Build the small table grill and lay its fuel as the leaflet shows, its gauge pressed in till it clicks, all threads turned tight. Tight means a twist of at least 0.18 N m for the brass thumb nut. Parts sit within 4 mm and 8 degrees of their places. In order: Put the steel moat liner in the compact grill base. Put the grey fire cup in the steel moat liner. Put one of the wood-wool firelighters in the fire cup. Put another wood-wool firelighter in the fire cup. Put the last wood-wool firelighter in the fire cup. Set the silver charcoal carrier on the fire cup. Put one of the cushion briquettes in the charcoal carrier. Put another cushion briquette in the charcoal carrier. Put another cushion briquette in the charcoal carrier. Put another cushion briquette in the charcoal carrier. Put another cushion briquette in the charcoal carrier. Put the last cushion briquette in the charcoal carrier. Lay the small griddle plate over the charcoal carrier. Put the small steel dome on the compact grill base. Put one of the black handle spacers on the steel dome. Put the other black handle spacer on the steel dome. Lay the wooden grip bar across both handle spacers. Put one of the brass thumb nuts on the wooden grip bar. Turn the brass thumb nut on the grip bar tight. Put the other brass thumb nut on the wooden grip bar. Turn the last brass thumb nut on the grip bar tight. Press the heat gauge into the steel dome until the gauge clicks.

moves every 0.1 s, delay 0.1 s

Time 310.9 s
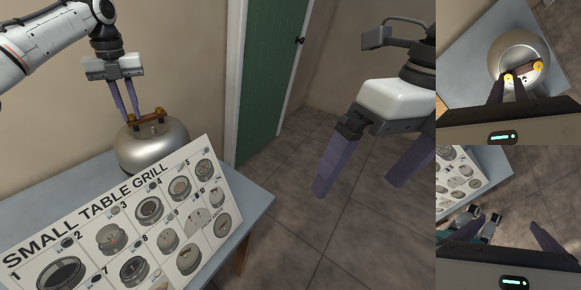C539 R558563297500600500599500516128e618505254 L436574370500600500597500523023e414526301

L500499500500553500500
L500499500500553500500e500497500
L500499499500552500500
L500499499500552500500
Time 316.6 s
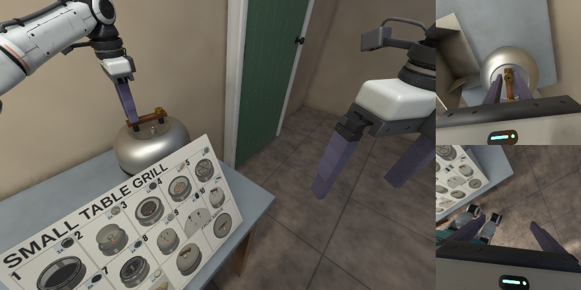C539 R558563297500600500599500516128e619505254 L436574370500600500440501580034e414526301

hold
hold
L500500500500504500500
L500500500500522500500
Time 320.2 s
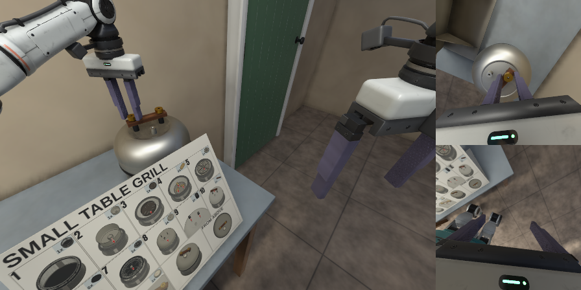C539 R558563297500600500599500516128e618505254 L436574370500600500401500514034e414526301

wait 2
L500500500500478500500e500497500
L500501500500457500500
L500500500500449500500
L500501500500448500500
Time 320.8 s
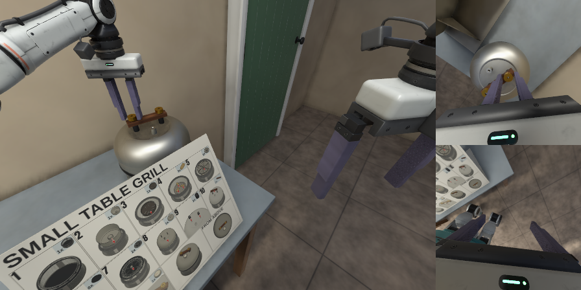C539 R558563297500600500599500516128e618505254 L435574370500600500401500483034e414526301

L500500500500447500500e499498499
L500500499500447500500
L500499500500448500500
L500501500500448500500
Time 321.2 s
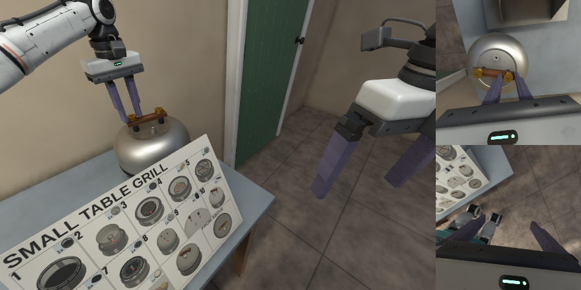C539 R558563297500600500599500516128e618505254 L436574370500600500442500418034e414526301

L500501500500448500500
L500500500500447500500e501498501
L500499500500447500500
L500499500500448500500
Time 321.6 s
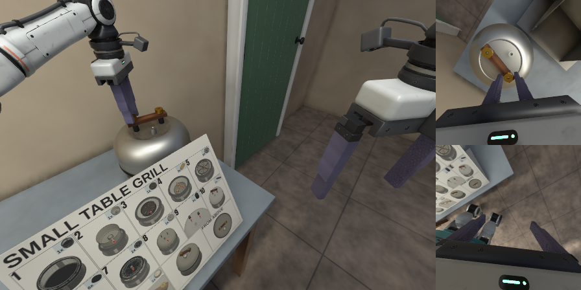C539 R558563297500600500599500516128e619505254 L436574370500600500517500401034e414526301

L500500500500448500500
L500501500499448500500e502498500
L500500500499448500500
L500499500500447500500
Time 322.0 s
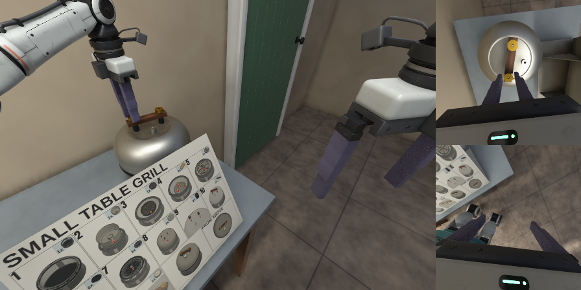C539 R558563297500600500599500516128e619505254 L436574370500600500582500442034e414526301

L500501499500447500500
L500501500500448500500
L500500500500448500500e500498500
L500499500500448500500
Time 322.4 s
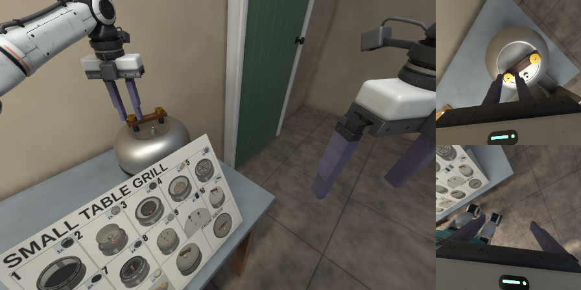C539 R558563297500600500599500516128e619505254 L436574370500600500599500517034e414527301

L500499500500448500500
L500501500500448500500
L500501500500447500500
L500500500500447500500e499498499
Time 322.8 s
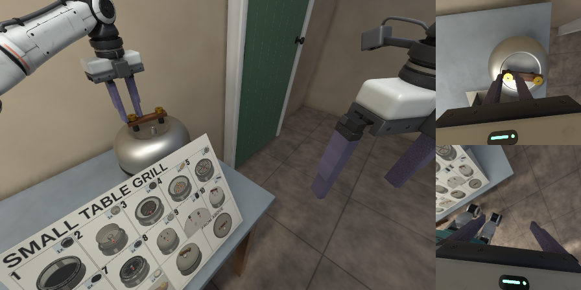C539 R558563297500600500599500516128e618505254 L436574370500600500558500581034e414526301

L500499500500448500500
L500499500500448500500
L500501500500448500500
L500501500500451500500
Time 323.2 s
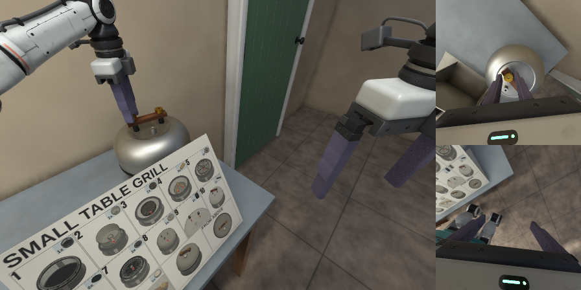C539 R558563297500600500599500516128e618505254 L436574370500600500483500599034e414526301

L500500500500469500500
L500499500500489500500
L500500500
L500500500500500500482
